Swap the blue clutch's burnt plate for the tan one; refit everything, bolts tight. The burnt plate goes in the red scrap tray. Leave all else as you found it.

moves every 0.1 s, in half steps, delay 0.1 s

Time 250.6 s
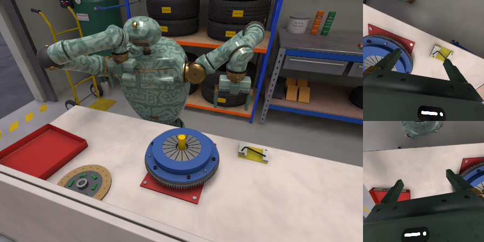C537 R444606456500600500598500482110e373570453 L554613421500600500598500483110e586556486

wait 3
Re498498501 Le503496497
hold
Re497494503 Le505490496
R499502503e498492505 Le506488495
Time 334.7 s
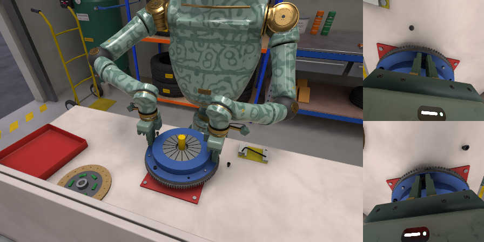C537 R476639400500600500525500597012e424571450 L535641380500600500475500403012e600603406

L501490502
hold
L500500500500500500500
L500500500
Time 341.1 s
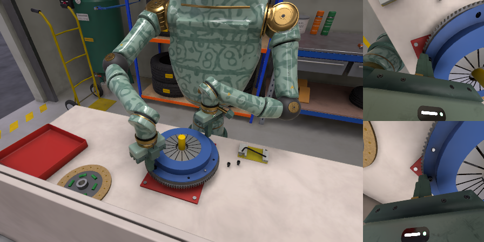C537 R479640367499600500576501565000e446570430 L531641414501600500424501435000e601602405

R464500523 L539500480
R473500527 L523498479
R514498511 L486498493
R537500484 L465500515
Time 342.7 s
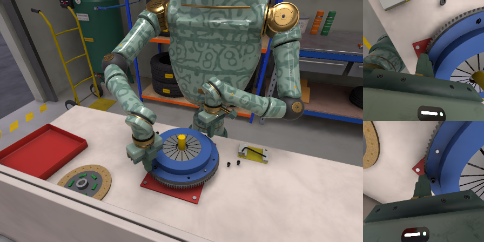C537 R477640368500600500576500565000e444571431 L534641412500600500424500435000e605602405

R534500467 L472500530
R500500491 L504500509
R464500523 L539500478e546500506
R473500527 L524500476e530500504
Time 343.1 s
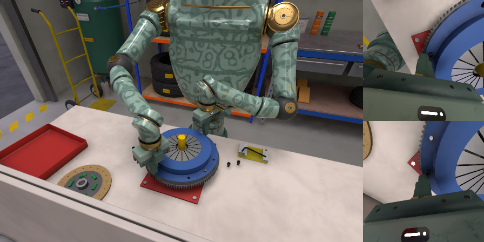C537 R481640365500600500576500565000e448571429 L531641415501600500424500435000e600602405

R514500511 L487500495
R535500485 L466500517
R535500465 L466500533
R517498470 L488498527
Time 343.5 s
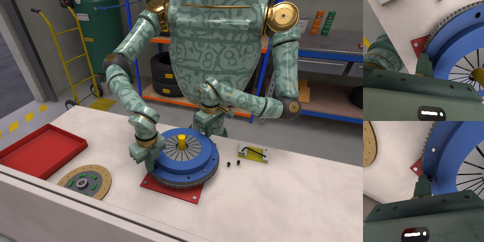C537 R479640367499600500576501565000e446571430 L531641414501600500424501435000e601602405

R488496488 L515496513
R479496496 L520496506
hold
hold
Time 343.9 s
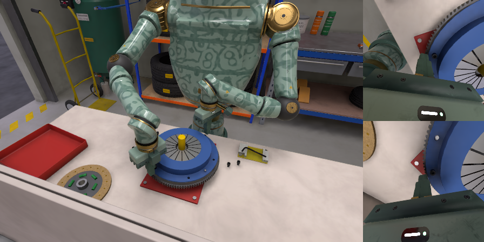C537 R479640363500600500576500565000e449570428 L531640417500600500424500435000e601602405

L501500502
R497498503 L504500498
R485500520 L516502482
R477502537 L524502465e531498501
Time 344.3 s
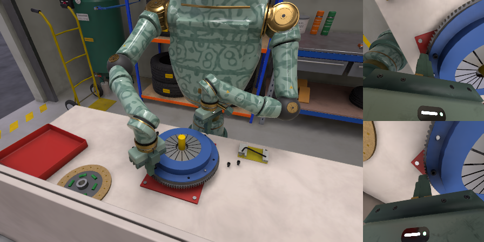C537 R479639363500600500576500565000e449570428 L532640417500600500424500435000e602602405

R494502531 L505502472
R523500512e499496498 L477500493
R537500484 L463500516
R532500468 L472500530
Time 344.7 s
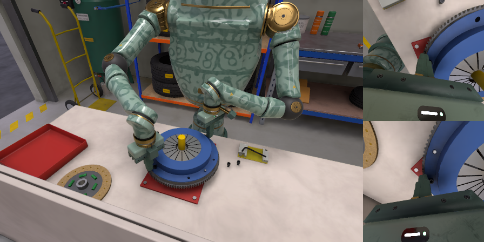C537 R478640368499600500576501565000e444571431 L532641412500600500424500435000e603602405

R500500491 L505500506
R464500523 L539500478
R473500527 L525498478
R514498511 L487500495e489504505
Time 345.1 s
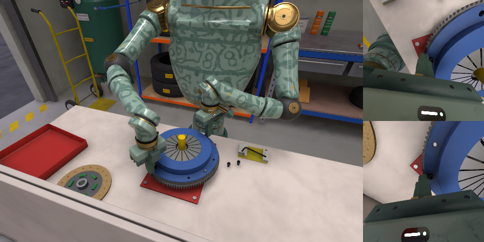C537 R478640367499600500576500565000e445570430 L533641413500600500424500435000e604602405

R537500484 L465500515
R532500468 L469500529
R500500491 L504500509
R464500523 L539500478
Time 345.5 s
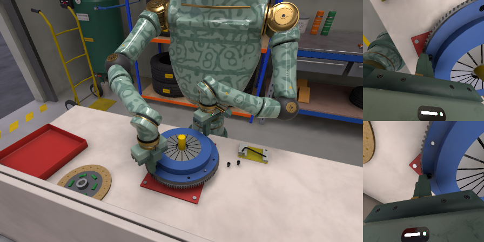C537 R481640365499600500576501565000e448570428 L530641415501600500424501435000e599602405

R473500527 L525498478
R514498511 L487498495
R537500484 L465500515e464508507
R532500468 L471500528
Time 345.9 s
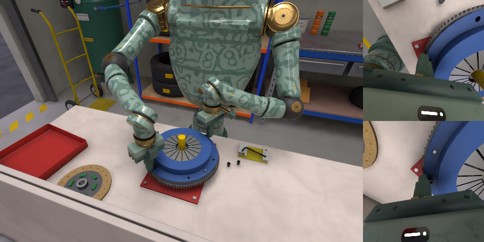C537 R478640368499600500576501565000e444570431 L532641412500600500424500435000e603601404

R500500491 L504500509
R464500523 L539500480
R475500527 L523500479
R516498511 L486500493
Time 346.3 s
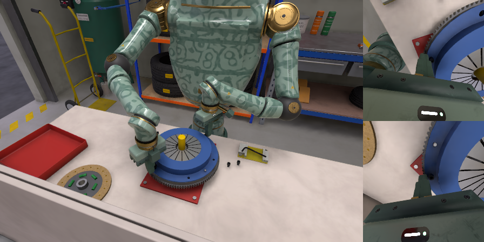C537 R478640367500600500576500565000e445570430 L533641413500600500424500435000e604602405

R535500485 L465500515e463508506
R532500468 L471500528e465510511
R500500491 L504500509
R462500523 L539500478
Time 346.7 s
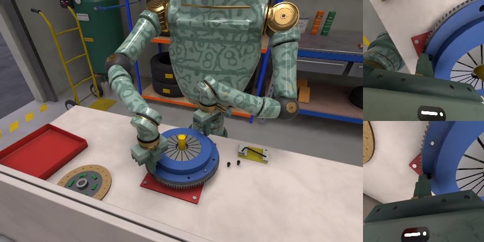C537 R481640365499600500576501565000e449570428 L530641415501600500424501435000e599602406

R475500527 L523498479
R516500511 L486498493
R537500484 L465500515
R532500464500508500500 L467500534500494500500
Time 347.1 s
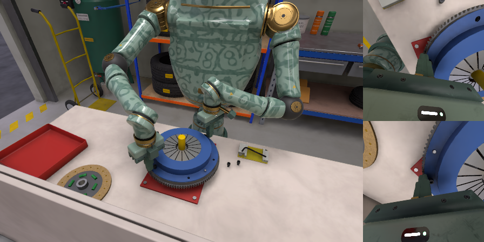C537 R478640368500600500576501565000e444571431 L532641412500600500424500435000e603601405

R514498463499546498500 L488500536499462503500e484512514
R486494473499590498500 L515498528499426503500e512508512
R473494493499612498500 L529496511498408501500e528500505
R474496510497618499526 L527498492500404500526e528496499
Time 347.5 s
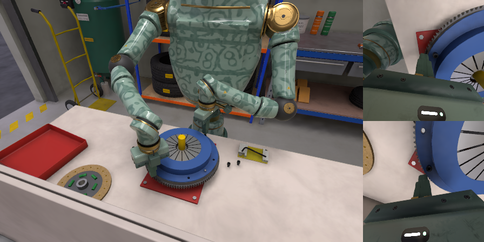C537 R481640361500600500593500536000e451570426 L530641419500600500445500417000e600603406

R485500520498618501500e470492511 L516500482500404500500e520496495
R498500525500618500500e474490510 L501500478498404501500e506496493
R512500523499618498500 L488498477498404501500e490496493
R521500521499610498500 L479498479500410500500e482496495
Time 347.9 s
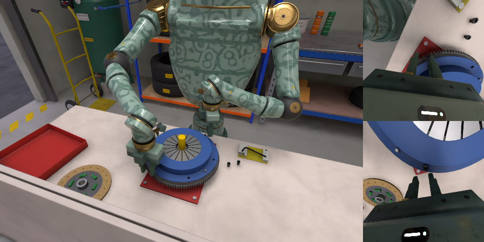C537 R477639365499600500588501453026e446568428 L534640416500600500512500401026e604602406

R522498519500568500500 L479498483500444500500
R518498516500526500500 L484498488
R510500509 L490498493
R503500503500500500474 L497500497500500500474
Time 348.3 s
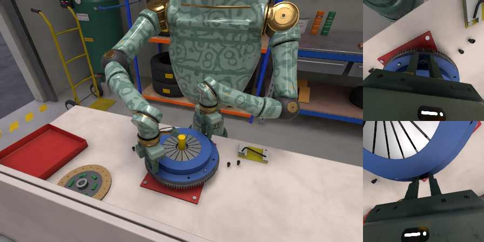C537 R481639369500600500552500415026e445567429 L530640412500600500552500415026e600601404

L500500500
hold
hold
R503498501500494500500 L500500500498494501500
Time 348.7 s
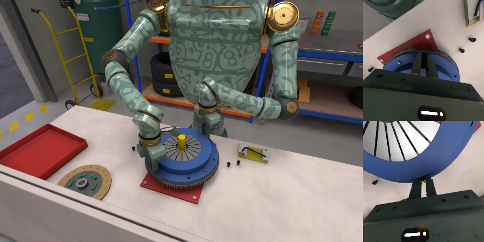C537 R482639369500600500552500415012e445567429 L529640411500600500553500415012e600601404

R502498499500462500500 L501500502498464501500
R504498498500436500500 L499498503498436501500e500502500
R504494498500450500500 L499492503500450500500
R502488499 L500488500
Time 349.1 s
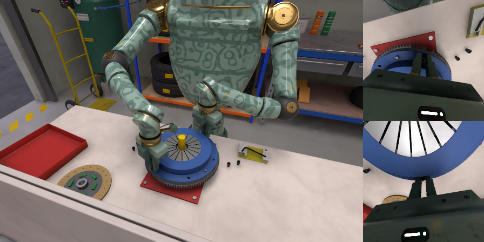C537 R482639369499600500575500434012e445568429 L529640412500600500575500434012e599601404

R503488501 L502490499
L501496502500500500500
hold
R498500501
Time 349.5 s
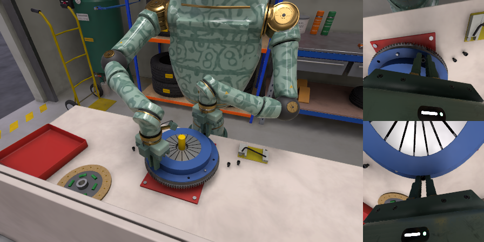C537 R482638369500600500577500437012e444567429 L529639412500600500577500437012e599600403

hold
hold
R485490500500504500500 L514490502500504500500
R463484501500510500500 L533484505500510500500
R429496503500522500500 L565498508500522500500
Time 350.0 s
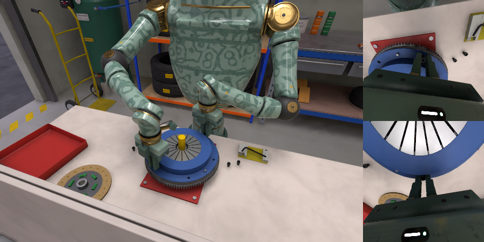C537 R481637369500600500577500436012e444567429 L530638412500600500577500436012e600600402

R404518510500532500500 L588522507500532500500e594510535
R405542532500538500500 L584548487502540499500
R424560549500538500500 L565566469502540499500
R454568540500526500500 L538570472499526498500
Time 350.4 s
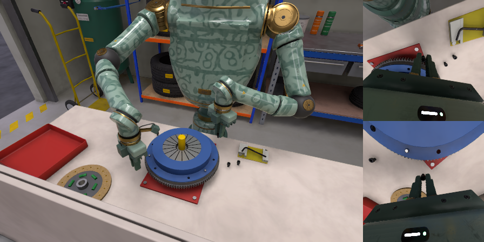C537 R464640371500600500561500421012e435568436 L545642412500600500561501421012e617601408

R480566520500512500500 L516562486498512501500
R496548506 L503544497
R499528503 L500526500
R501512502 L498510501
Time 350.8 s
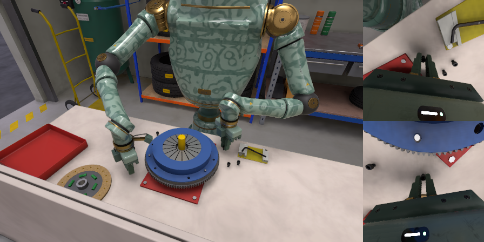C537 R457654376500600501551501414012e434574440 L551655408500600500551500414012e623602414

hold
L501502502
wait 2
R500502500
R500504500
hold
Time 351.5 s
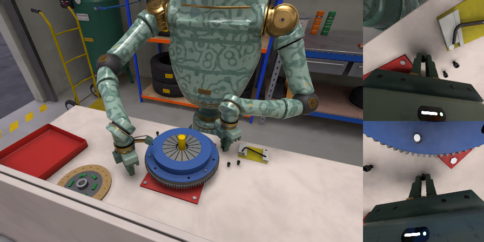C537 R457655376500600500551500414012e435574441 L550656408499600500551500414012e623603415

hold
R500502500
R501500502500500500512 L500500500502500499512
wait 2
R500498500 L501498502
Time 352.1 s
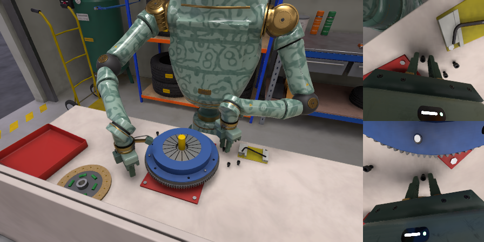C537 R457655376500600500551500414024e435574441 L551656408500600500551500414024e623603414

R500494500 L501494502
R500472500 L501478502
R500446500500500500536 L500456500
R504414500500498500500 L499428498497498499500
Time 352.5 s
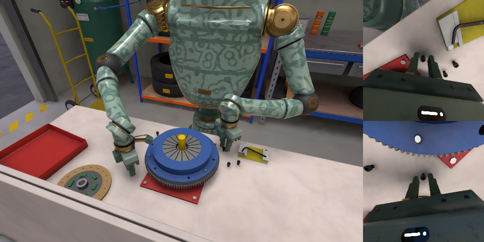C537 R457653376500600500551500414024e434573441 L551654408500600501551501414024e623602414

R514394502500490500500 L499410494499494498540
R543398509500466500500 L500410470500482500540
R574416518502440499500 L501422443501466502540
R596432523502420499500 L501442419503452503538e502458455
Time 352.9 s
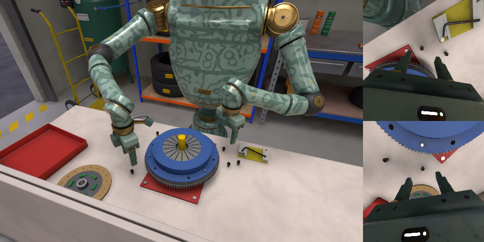C537 R461633377500600499561500420060e428564441 L550637405500600500556500417064e622596405

R607440524502410499500 L501458405504444505500e503466468
R612446525502408499500 L500468402502440505500e500470471
R611452527502408499500 L501472405502442504500e497472473
R608464526502408499500 L499476424502456504500e495478478
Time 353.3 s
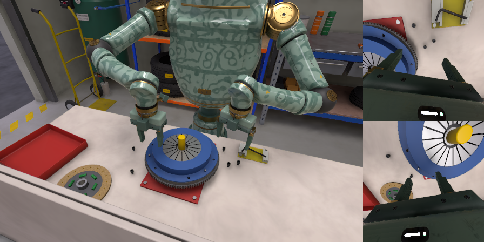C537 R482620383500600500596500471060e432560436 L551628386497600501583503445102e623588396

R604480526500412500500 L499484448501470502500e495486485
R586494521500430500500 L500492476500484500500
R560502517500452500500 L501496493
R531504510502474499500
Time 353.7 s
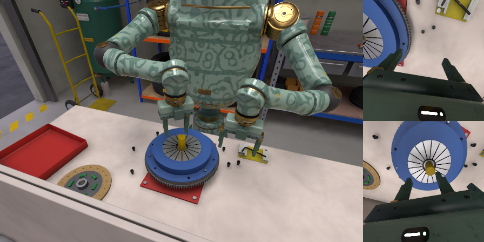C537 R503615388500600499595500532060e441560428 L551624374495600502594505467102e622585393

hold
R500500500500500500500
hold
hold
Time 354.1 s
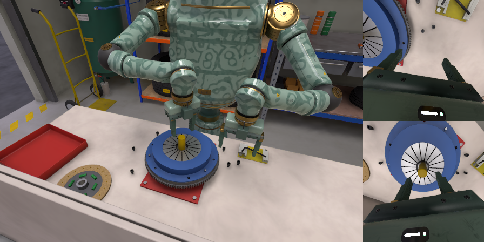C537 R507616390500600500590500543060e444561427 L551624374495600502594505467102e622585393

R497522503
R494546505
R495556502
R498550501
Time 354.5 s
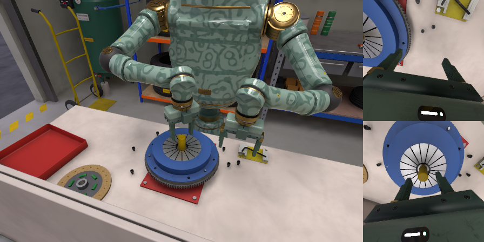C537 R506622390500600500591500543060e444564428 L551624374495600502594505467102e622585393

R501530502
hold
hold
R498500501500500500480
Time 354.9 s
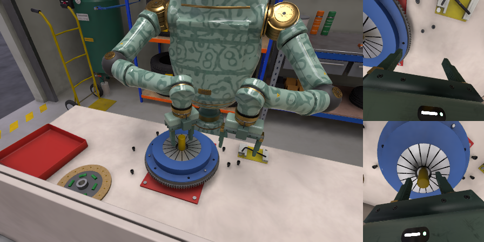C537 R506628390500600500591500542060e445568429 L551624374495600502594505467102e622585393

hold
hold
R501498502
R501498502500500500460
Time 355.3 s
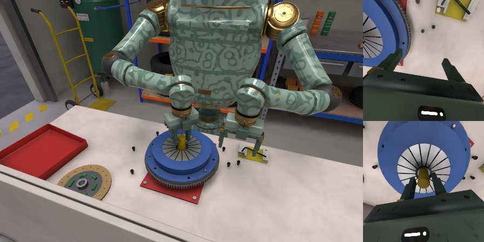C537 R506628390500600500591500542040e445569430 L551624374495600502594505467102e622585393

hold
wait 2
R500496500
R500476500
R500452500
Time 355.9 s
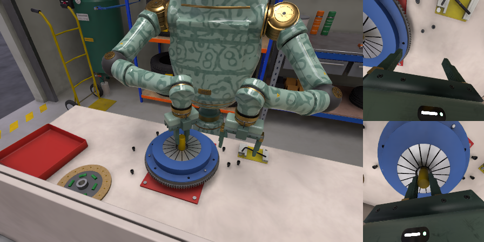C537 R506627390500600500591500542026e445568430 L551624374495600502594505467102e622585393

R502430499
R497416503
R476430526
R454458549
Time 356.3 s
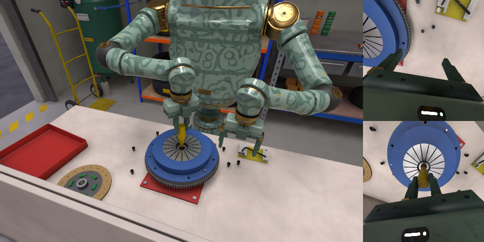C537 R505612391500600500590500543026e443559427 L551624374495600502594505467102e622585393

R434482569
R424496580e421500573
R422504585
R421512583
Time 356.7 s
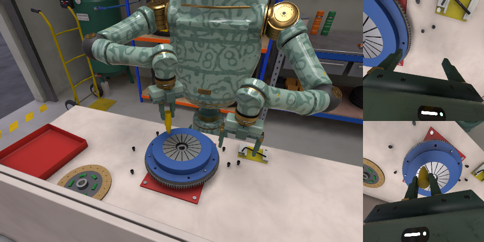C537 R491609405500600499590500543026e428555437 L551624374495600502594505467102e622585393

R426530579
R430550575
R435564571
R437572565
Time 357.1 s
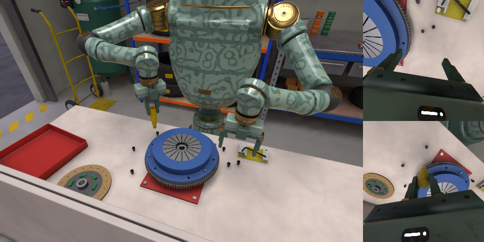C537 R475617420500600500590500543026e415558457 L551624374495600502594505467102e622585393

R442574561
R448572556
R466564537
R485554515
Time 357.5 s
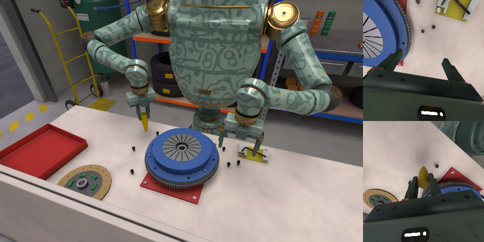C537 R463632432500600500591500542026e409562477 L551624374495600502594505467102e622585393

R497538503
R501522502500498500500
R500510500
hold
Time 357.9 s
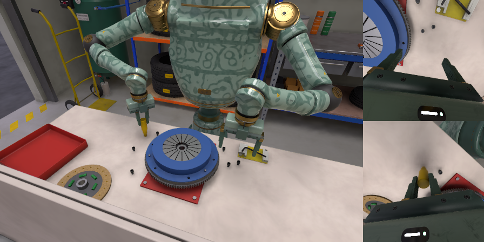C537 R462640433500600500590500543026e410566480 L551624374495600502594505467102e622585393

hold
hold
R500500500500500500510 L479500507
R500498500498500501534 L453502517
L426504526
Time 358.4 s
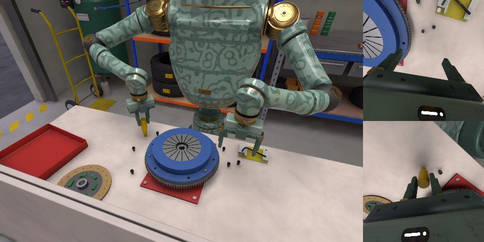C537 R462640433500600500590500543036e410566480 L550624374495600502594505467102e620585392

R500496500 L410504534e417516491
R501480502 L401504538e406516496
R500458500500502500500 L397504539e402512500
R491434491502510499500 L394504538e399508505
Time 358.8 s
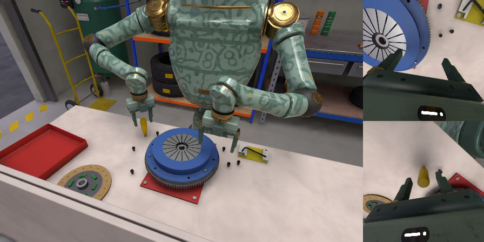C537 R462638433500600499590500543060e410565480 L531625381496600502594505467102e604587390

R478426481501524497540 L394506538e400504512
R454454461498546496540 L394506538e400502521
R434490444498568496525 L395504540e400498527
R423508436500576496500 L393504541e401496533
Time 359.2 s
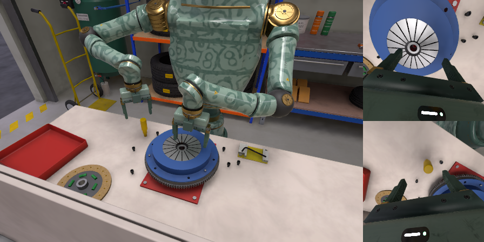C537 R457626429501600499597499526100e407558481 L509627389496600502594504467102e582588392

R428510438500572496500 L394506538
R444508453500558496500 L396504538
R462504469499540498500 L404502534
R480500485499520498500 L423502530
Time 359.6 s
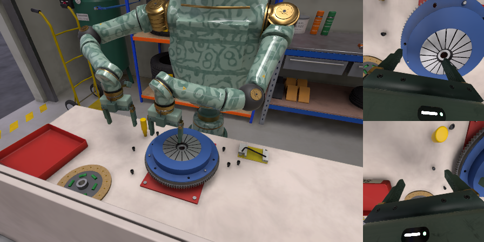C537 R443628416505600499597495475102e407557479 L486628397496600503594504467102e560585399

L445502520
L472502510
R502500499499500503500 L492500501499500503500
L502500499
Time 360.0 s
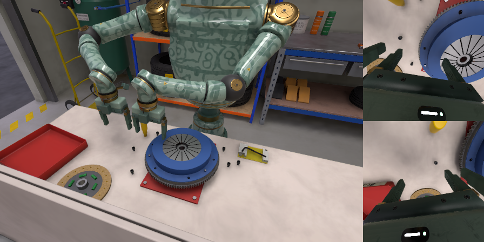C537 R441628414505600498594494467102e407557479 L474628402496600502594504467102e548581405

R500498500500500500500
R501498502
hold
hold
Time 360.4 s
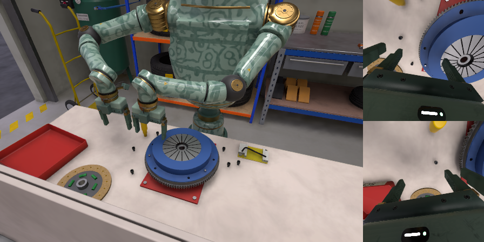C537 R441628414505600498594495466102e407557479 L474628401495600502594505467102e549581405

hold
R500500500 B500503500
B500512500
B500525500
B500538500
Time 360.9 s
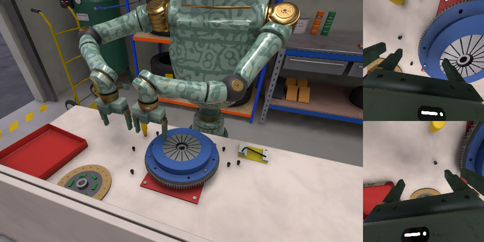C537 R442628413505600498594494466102e409557478 L475628401496600502594505467102e550581404

B500548501
B500554501
B500558501
B500558500
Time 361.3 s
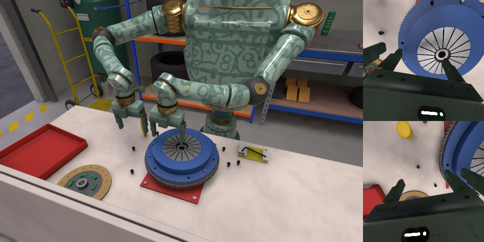C537 R461628406505600498594495467102e427557472 L494628394495600502594505467102e568581398

B500555500
B500549500
B500540501
B500528500
